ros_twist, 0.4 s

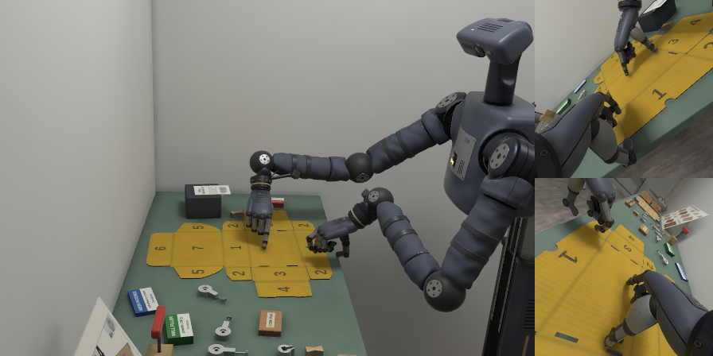R 618 -141 869, 0 0 -100, 1 100 0, 72, tips 15 -12 123, 15 105 124, 6 44 74, -10 40 66, -21 39 60. L 448 -17 874, 12 -1 -99, -99 7 -12, 31, tips 16 -15 108, 16 -79 108, 6 -44 74, -10 -40 66, -21 -39 59. Base. Camera 678 1526 1678, -3 -94 -35, -100 2 4

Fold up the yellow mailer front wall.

right_twist: {linear: {x: -0.002, y: 0.000, z: -0.027}, angular: {x: 0.00, y: 0.00, z: 0.00}}
right_gripper: {position: 0.072}
right_thumb: {thumb_x: 0.000, thumb_y: 0.000, thumb_z: 0.000}
right_index: {index_x: 0.000, index_y: 0.000, index_z: 0.000}
right_middle: {middle_x: 0.000, middle_y: 0.000, middle_z: 0.000}
right_ring: {ring_x: 0.000, ring_y: 0.000, ring_z: 0.000}
right_little: {little_x: 0.000, little_y: 0.000, little_z: 0.000}
left_twist: {linear: {x: 0.001, y: -0.001, z: -0.014}, angular: {x: 0.00, y: 0.00, z: 0.00}}
left_gripper: {position: 0.031}
left_thumb: {thumb_x: 0.000, thumb_y: 0.000, thumb_z: 0.000}
left_index: {index_x: 0.000, index_y: 0.000, index_z: 0.000}
left_middle: {middle_x: 0.000, middle_y: 0.000, middle_z: 0.000}
left_ring: {ring_x: 0.000, ring_y: 0.000, ring_z: 0.000}
left_little: {little_x: 0.000, little_y: 0.000, little_z: 0.000}
cmd_vel: {linear: {x: 0.000, y: 0.000}, angular: {z: 0.000}}
